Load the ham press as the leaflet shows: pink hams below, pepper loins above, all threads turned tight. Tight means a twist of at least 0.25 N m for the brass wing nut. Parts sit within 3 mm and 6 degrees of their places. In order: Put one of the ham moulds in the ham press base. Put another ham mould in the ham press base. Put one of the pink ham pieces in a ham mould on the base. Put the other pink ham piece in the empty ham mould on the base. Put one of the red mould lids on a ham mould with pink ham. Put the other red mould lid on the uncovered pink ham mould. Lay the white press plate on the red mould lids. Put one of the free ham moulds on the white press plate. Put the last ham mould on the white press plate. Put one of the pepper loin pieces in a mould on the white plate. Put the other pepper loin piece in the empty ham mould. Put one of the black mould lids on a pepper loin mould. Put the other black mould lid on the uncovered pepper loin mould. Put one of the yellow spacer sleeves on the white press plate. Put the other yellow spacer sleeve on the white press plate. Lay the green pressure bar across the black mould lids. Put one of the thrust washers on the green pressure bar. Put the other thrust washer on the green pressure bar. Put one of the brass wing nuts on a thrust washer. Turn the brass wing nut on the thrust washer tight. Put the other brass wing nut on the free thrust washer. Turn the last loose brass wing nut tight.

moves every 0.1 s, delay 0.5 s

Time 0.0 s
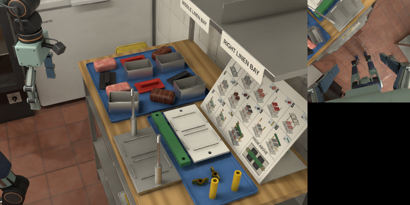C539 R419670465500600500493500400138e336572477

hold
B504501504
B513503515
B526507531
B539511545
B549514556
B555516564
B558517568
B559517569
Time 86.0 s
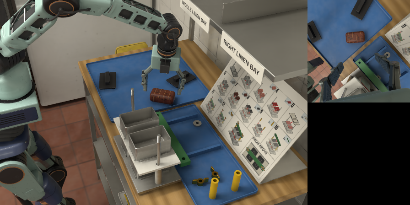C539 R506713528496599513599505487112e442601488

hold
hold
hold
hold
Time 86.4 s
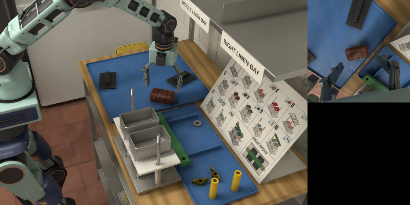C539 R508723546500600503596501474112e448606502

hold
R499506501
R498513501
R499517501
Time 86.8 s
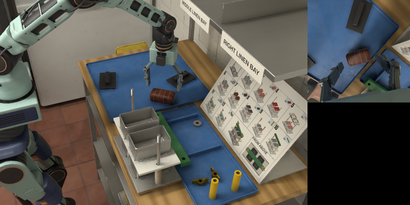C539 R508725548501600503596500473112e448606503

R500518500
R500514499
R500509499500501500483
R500504500
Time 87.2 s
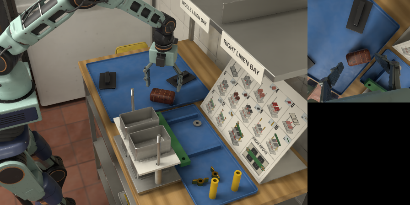C539 R508727548501600504596500473112e449607504

R500502501500500500500
hold
hold
hold
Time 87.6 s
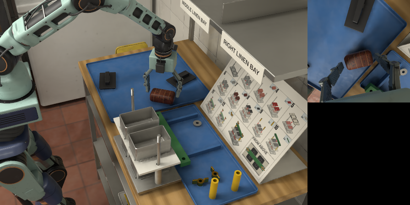C539 R507733548501600503596500473111e451610504

R500492500
R499480498500498500500
R495465488500494500500
R490456476500491500500e478475477
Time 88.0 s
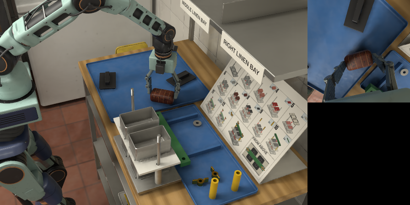C539 R507734548501600503596500473097e451610505

R488455464500488500497
R488460457500487500500
R492462455500487501500
R497461454499486501496
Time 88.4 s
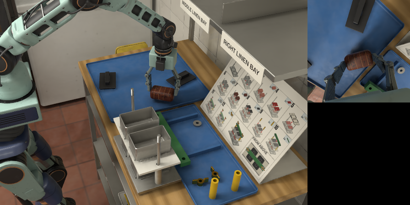C539 R507726546501600503597500477096e448605502

R502461452500486500509
R505463451500487500490
R504470448500487501500
R501478445499487501509
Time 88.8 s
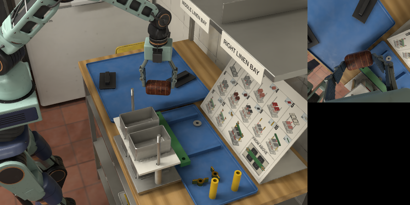C539 R502708529500600504600500495095e435594490

R491490444500487500500e481497476
R480499447500487500500e476495477
R469504459500489500500e472490486
R465505471499492500500e470487494
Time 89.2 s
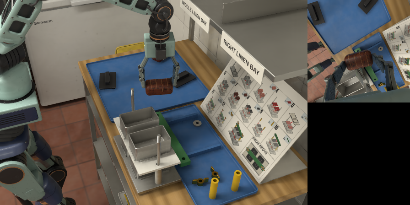C539 R503692508499600504599500516095e426590480

R472504483
R482503491
R491501496500500501500
hold
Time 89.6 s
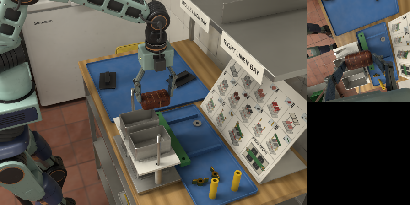C539 R496690485498600504594500534096e416587471

hold
hold
hold
hold
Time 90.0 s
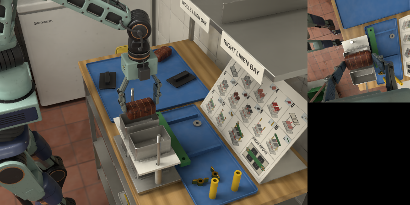C539 R487692480499600504593500537096e409584471

hold
R501507501
R501514501
R500519500500501500500
R499519500
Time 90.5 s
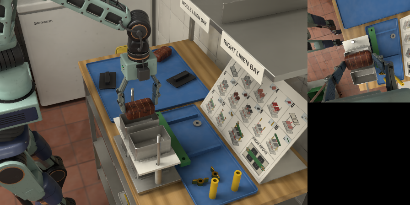C539 R487692480498600503593500537096e409584471

R499514501
R500508500
R500503499
R500501500500500500519
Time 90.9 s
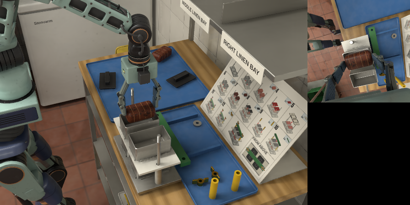C539 R487697480498600503593501537096e412586470

hold
hold
hold
hold
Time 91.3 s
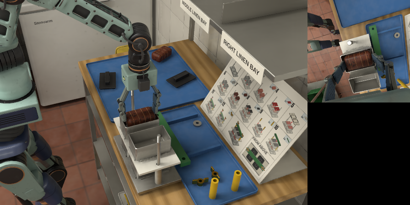C539 R487702480498600503593501536096e413587469

hold
hold
hold
hold
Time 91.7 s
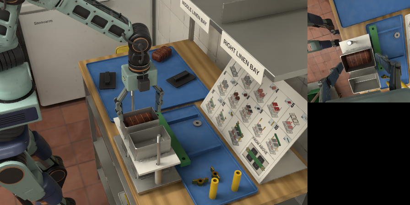C539 R487702480498600503593500536115e413587469

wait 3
R500491501500501499500
R502479504501502499500
R505465514502506499500
R509458525502510498500
R511461540503511498500
R512472551504512498500
R513486558504513498500
R512498560504512498460
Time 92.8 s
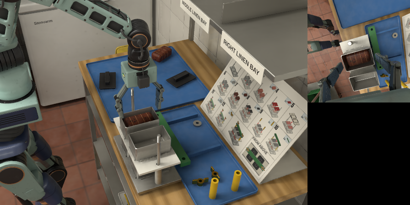C539 R487696482499600504594499534115e410584472

R510506561505512498460
R509511561505513498460e517505511
R508515560505513498460
R508517559505512498470
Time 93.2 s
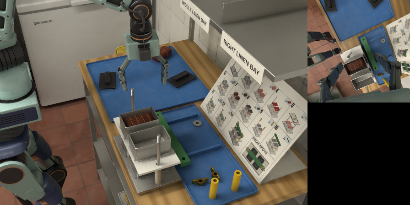C539 R492681501504600509598494516115e409580481

R507519559505512498500
R506520559506512498500
R504521558506512498500
R504522557506513499500
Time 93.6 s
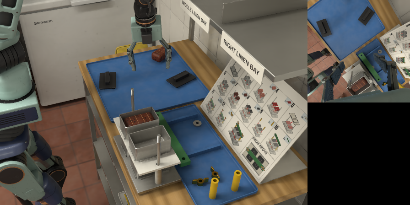C539 R496684527509599513600492497091e416582487

R504523557506513499500
R503524557506512499500
R503524558506512499500
R504523557506512499500
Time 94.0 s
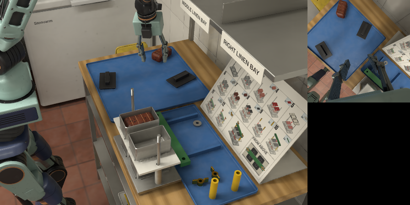C539 R499693553514597519597491478068e426586497

R507522557506512499500
R509522557507512499500
R510522557507511499500
R510521556506510499500
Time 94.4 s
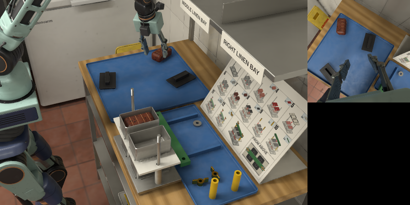C539 R500703579518596524591493459068e434592512

R510519552504507499500e509529537
R510518545502504499500
R508513531
R505508520
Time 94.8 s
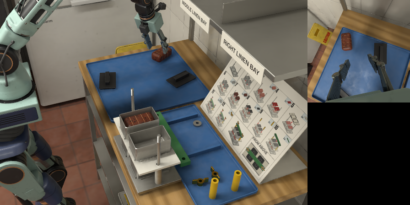C539 R502713604523593528582497443068e440602530

R503502507501500499500
R502500501
R501500499
hold
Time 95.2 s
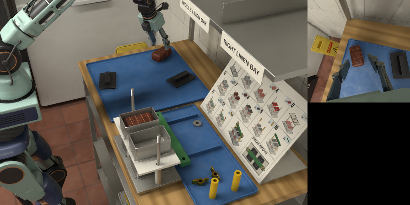C539 R506721626525592530577500436068e443614545

hold
hold
R501506499
R501513499
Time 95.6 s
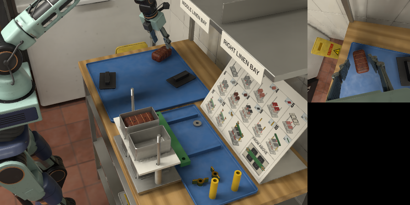C539 R507722629526591531577500436068e443616546

R500518499500501500500
R499517500
R500513500
R501508499500500500484
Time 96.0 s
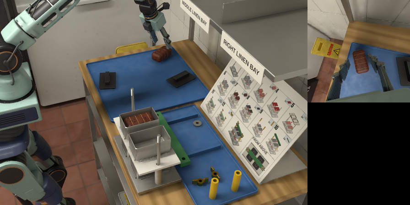C539 R507723629526591531577500436068e443616546

R500505499
R500502500
hold
hold
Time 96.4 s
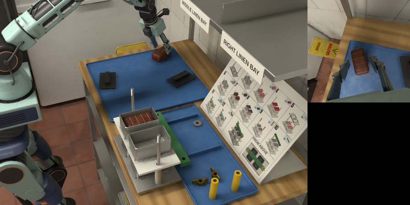C539 R507731629526591531576500435068e444619548

hold
R500490500
R499478497500501500500
R497463485500502500500
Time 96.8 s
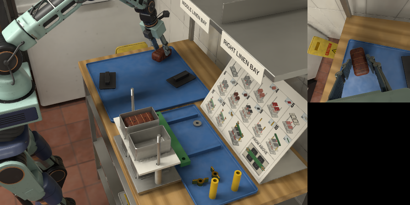C539 R507731629526591531576500435054e444620548

R493456469500503500500
R491459456500504500500
R490466447500505501500
R491472443499506501500
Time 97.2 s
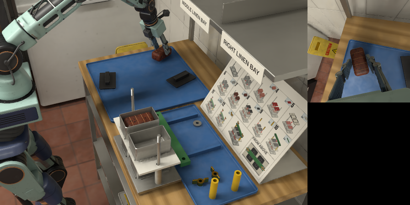C539 R507727628526591531576500435053e443617547

R493474441499506501500
R495475440499505501500
R498477440499505501500
R499478438499505500500
